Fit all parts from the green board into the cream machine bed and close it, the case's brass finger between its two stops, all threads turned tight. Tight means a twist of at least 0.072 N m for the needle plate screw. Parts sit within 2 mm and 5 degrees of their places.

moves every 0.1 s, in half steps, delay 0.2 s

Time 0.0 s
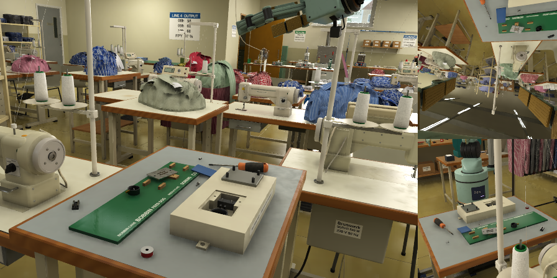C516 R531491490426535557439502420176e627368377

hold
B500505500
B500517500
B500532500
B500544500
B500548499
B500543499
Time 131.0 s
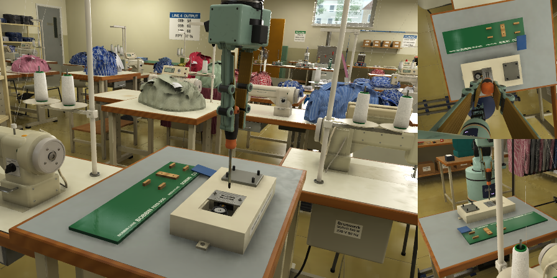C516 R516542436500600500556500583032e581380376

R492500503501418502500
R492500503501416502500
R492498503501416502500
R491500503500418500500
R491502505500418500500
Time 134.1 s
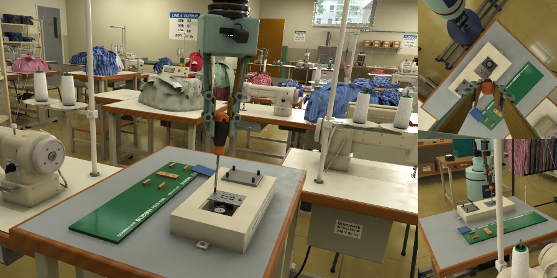C516 R509547438499600500401499484032e575383380

R499502498500582500500
R498502501500582500500
R498504501500582500500
R498504501500582500500
R498504501500582500500
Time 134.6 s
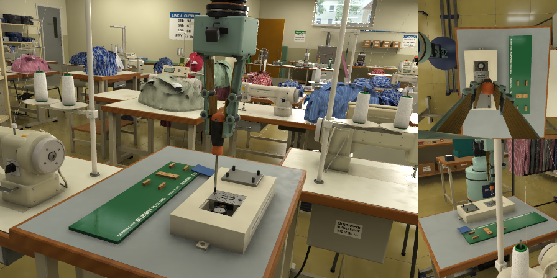C516 R508547438500600500418500557032e574383380

R499502503498582501500
R499502503500582500500
R500502500500582500500
R498502501500582500500
R499502503500582500500
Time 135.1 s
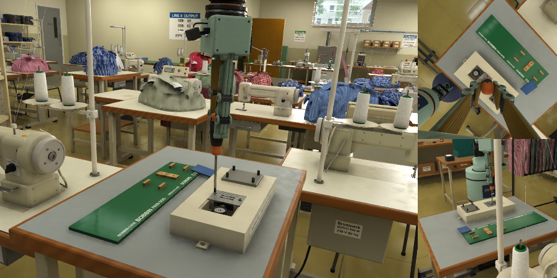C516 R508547438500600500481500598032e574384381

R499502503498582501500
R499502503500582500500
R501502502500582500500
R501502502501582502500
R501502502500582500500
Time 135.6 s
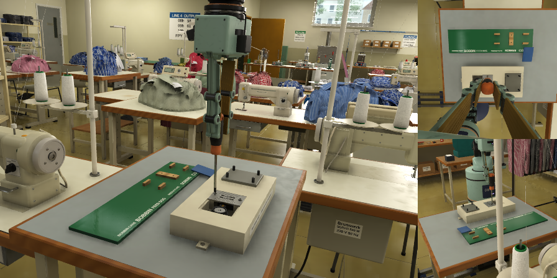C516 R508547439500600500555500583032e574384381

R501502502500582500500
R501502502500582500500
R501502502500582500500
R501502502500582500500
R501502502500582500500
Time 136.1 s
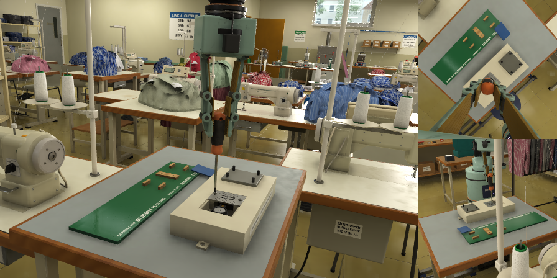C516 R508547439500600500598500521032e574384381

R503502501501582502500
R502502499500582500500
R502502499500582500500
R502502499500582500500
R502502499500582500500
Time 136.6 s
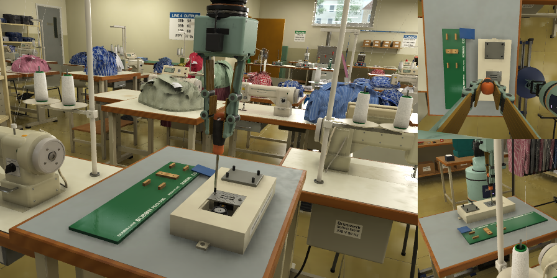C516 R508547439500600500584500446032e574384381

R500502500500582500500
R500502500500582500500
R502502499500582500500
R502502499500582500500
R499502498500582500500
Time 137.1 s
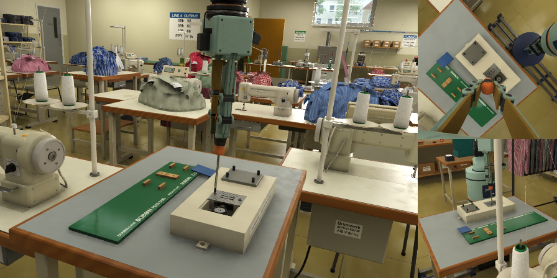C516 R509547439500600500523500403032e574384381

R501502497500578500500
R499502498500550500500
R500502500500518500500
hold
hold
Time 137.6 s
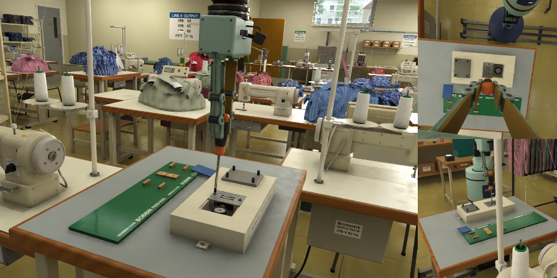C516 R509547439500600500457500410032e575383381

R500498500500486500500
R500494500500470500500
R500494500500446500500
R498496501500428500500
R499500503500422500500
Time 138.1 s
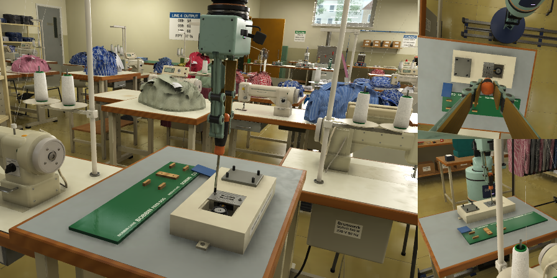C516 R509547439500600500465500406032e575383381

R499500503500420500500
R499500503500420500500
R498498501500420500500
R498500501500420500500
R498500501500420500500
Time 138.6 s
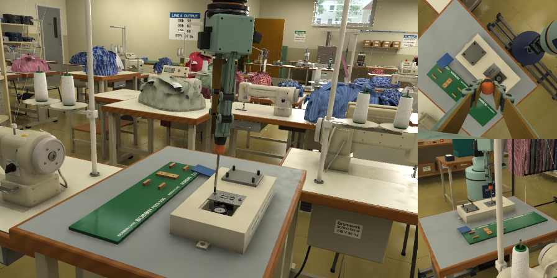C516 R509547439500600500535500406032e575383381

R498500501500420500500
R500498500500420500500
R500498500502420499500
R497500499500420500500
R497500499500418500500
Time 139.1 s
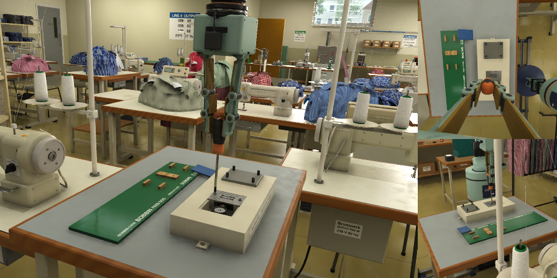C516 R508547439500600500590500456032e574384381

R498500501500418500500
R499500498500420500500
R499500498500420500500
R499500498500420500500
R499498498500420500500
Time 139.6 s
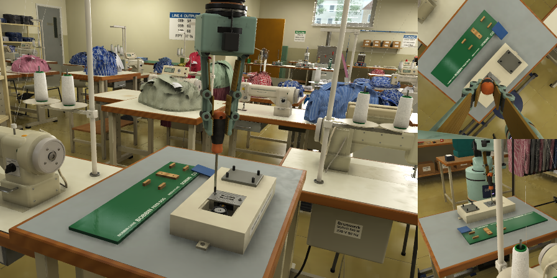C516 R508547439500600500595500530032e574384381

R499500498500420500500
R499500498500418500500
R499500498500418500500
R499498498500420500500
R500498500500420500500
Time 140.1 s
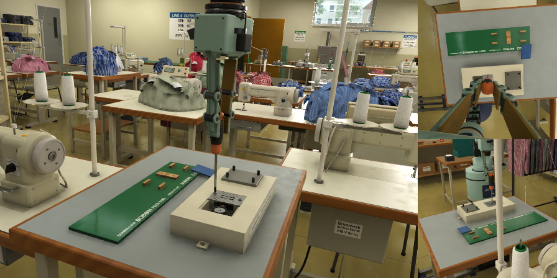C516 R508547439500600500548500588032e574384381

R502500499500420500500
R501500497500420500500
R501500497500420500500
R502500499500418500500
R502500499500418500500
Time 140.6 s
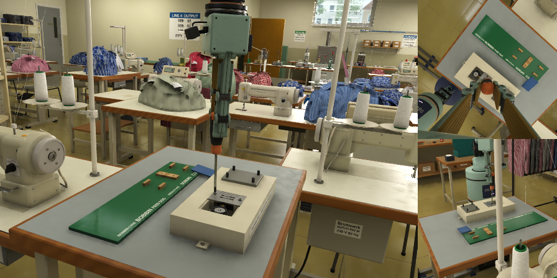C516 R508547438500600500475500597032e574383380

R502498499500420500500
R502500499500426500500
R502506499500442500500
R500508500500476500500
R500504500500528500500
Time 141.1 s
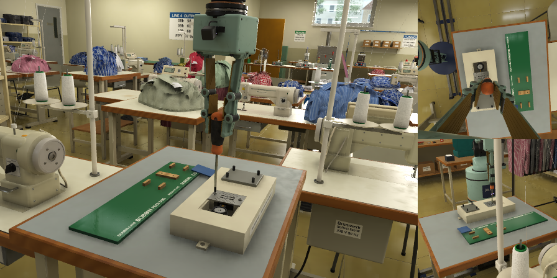C516 R508547438500600500416500554032e574383380

R498502501499566498500
R498502501499582498500
R498502501500584500500
R500502500500584500500
R500502500500582500500
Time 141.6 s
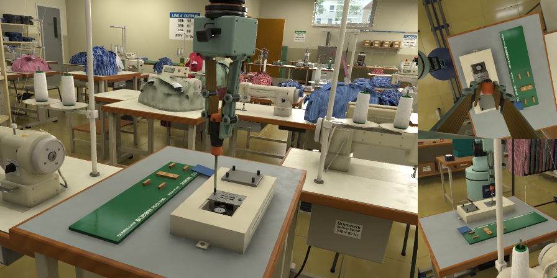C516 R508547438500600500434500575032e574384381

R499502503500582500500
R499502503500582500500
R499502503500582500500
R501502502500582500500
R501502502500582500500
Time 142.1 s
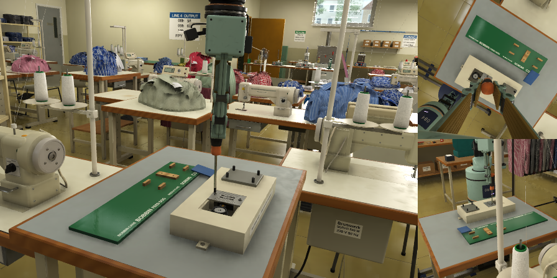C516 R508547438500600500505500600032e574384381

R501502502500584500500
R501502502500584500500
R500502500500582500500
R501502502500582500500
R501502502500582500500
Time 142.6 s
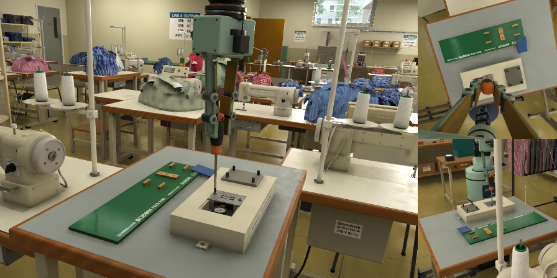C516 R508547439500600500574500567032e574384381

R501502502500582500500
R501502502500582500500
R501502502500582500500
R502502499500582500500
R502502499500582500500
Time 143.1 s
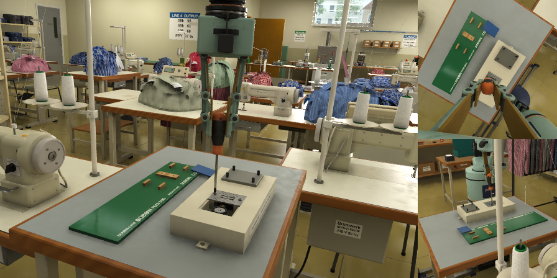C516 R508547439500600500600500496032e574384381

R502502499500582500500
R502502499500582500500
R502502499500582500500
R502502499500582500500
R502502499500582500500
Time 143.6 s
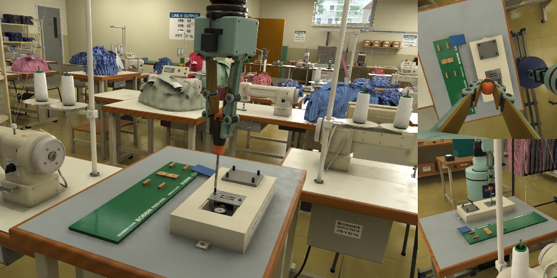C516 R509547439500600500569500427032e574384381

R501502497500582500500
R499502498500582500500
R499502498499584498500
R500502500500582500500
R502502499500564500500
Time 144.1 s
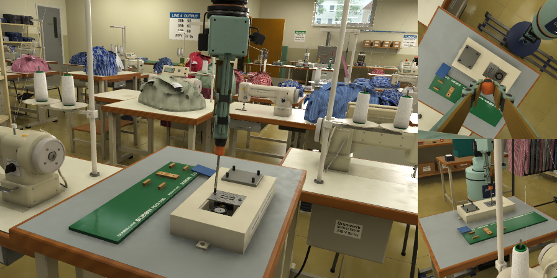C516 R509547439500600500498500400032e574384381

R502502499500530500500
hold
hold
R500498500500486500500
R500494500500470500500
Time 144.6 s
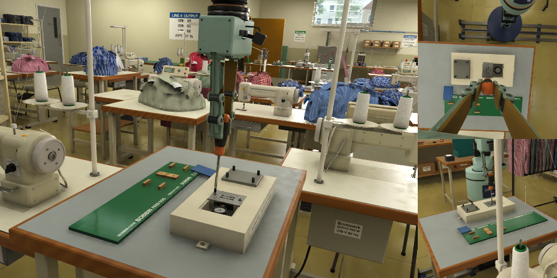C516 R509547439500600500455500411032e575383381

R500494500500448500500
R498498501500428500500
R499500503500420500500
R499500503500420500500
R501498502500420500500
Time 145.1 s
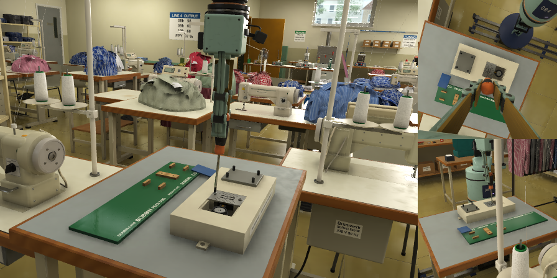C516 R509547439500600500490500400032e575383381

R499498503500420500500
R498498501500420500500
R498500501500418500500
R498500501500418500500
R498500501500420500500
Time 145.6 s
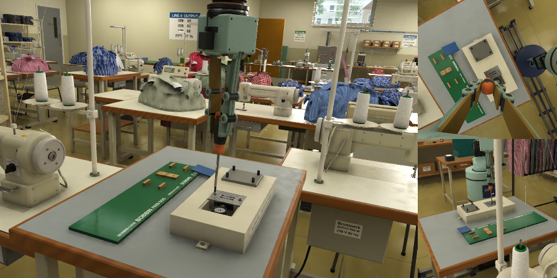C516 R509547439500600500561500421032e575383381

R498500501500420500500
R498500501500420500500
R498500501500420500500
R497500499500418500500
R499498498500418500500
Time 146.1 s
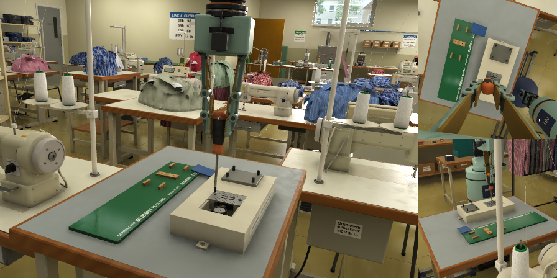C516 R508547439500600500599500485032e574384381

R499498498500420500500
R499500498500420500500
R497500499500420500500
R499500498500420500500
R499500498500420500500
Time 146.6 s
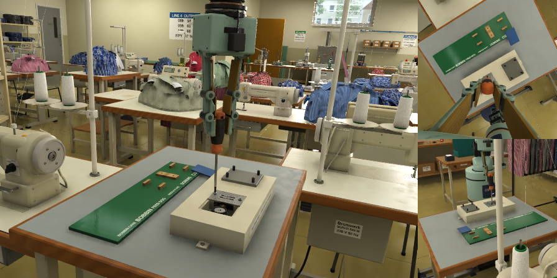C516 R508547439500600500582500558032e574384381

R499500498501420502500
R499500498500420500500
R501498497500420500500
R499500498500418500500
R502498499500418500500
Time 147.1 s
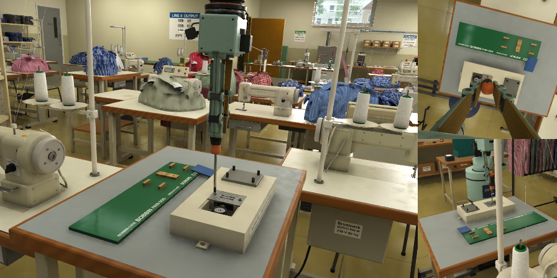C516 R508547439500600500520500598032e574384381

R502500499500420500500
R502500499500420500500
R501500497500420500500
R501500497500420500500
R502500499500426500500
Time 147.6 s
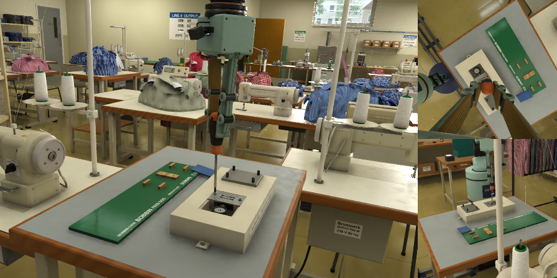C516 R508547438500600500446500584032e574383380

R502504499500442500500
R500508500500476500500
R498506501500528500500
R498502501500566500500
R498502501500580500500
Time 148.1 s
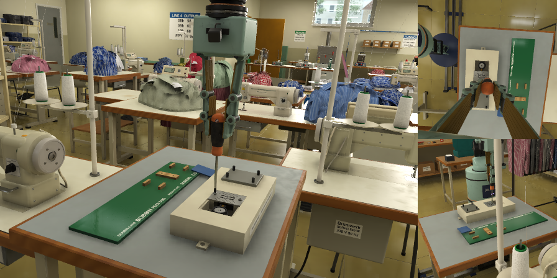C516 R508548438500600500410500544032e574383380

R500502500500582500500
R499502503500584500500
R499502503500584500500
R499502503500582500500
R501502502500580500500
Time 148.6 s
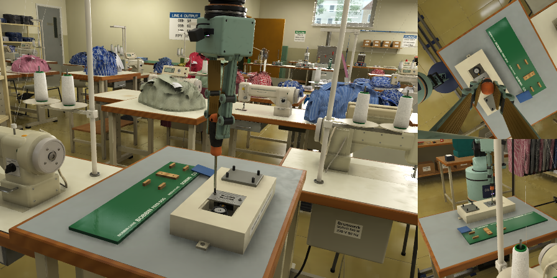C516 R508548438500600500459500591032e574384380

R501502502500582500500
R501502502500582500500
R501502502500582500500
R501502502500582500500
R501502502500582500500
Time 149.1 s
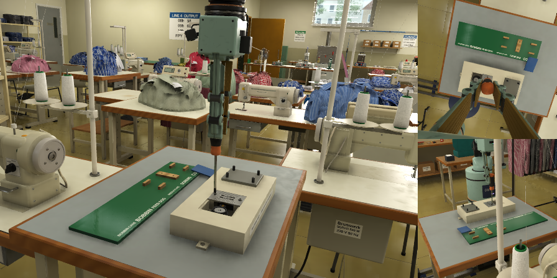C516 R508548439500600500534500594032e574384381

R501502502500582500500
R501502502500582500500
R501502502500582500500
R501502502500580500500
R503502501500580500500
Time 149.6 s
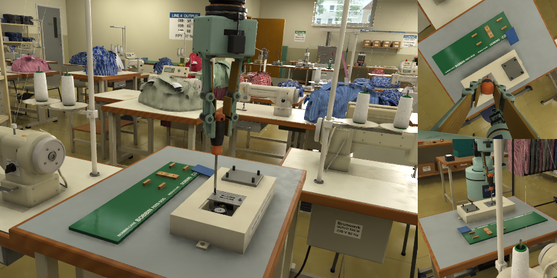C516 R508548439500600500590500543032e574384381

R502502499500582500500
R502502499500582500500
R502502499500582500500
R502502499500582500500
R500502500500582500500
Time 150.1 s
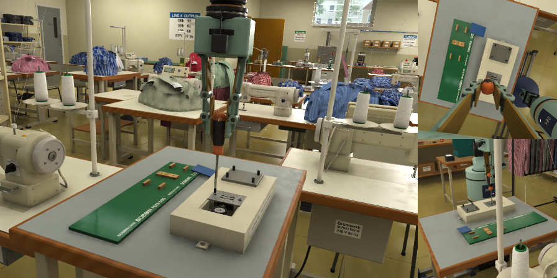C516 R508548439500600500595500469032e574384381

R500502500500582500500
R502502499500580500500
R502502499501568502500
R500502500500538500500
hold
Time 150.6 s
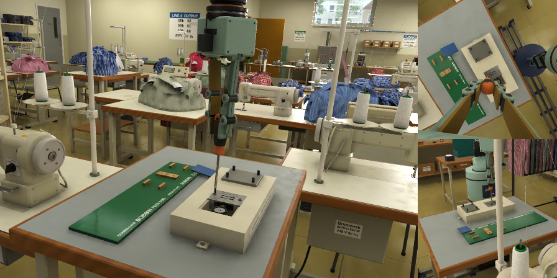C516 R509548439500600500547500412032e574384381

hold
hold
R502498499501486502500
R501494502500470500500
R501494502500446500500
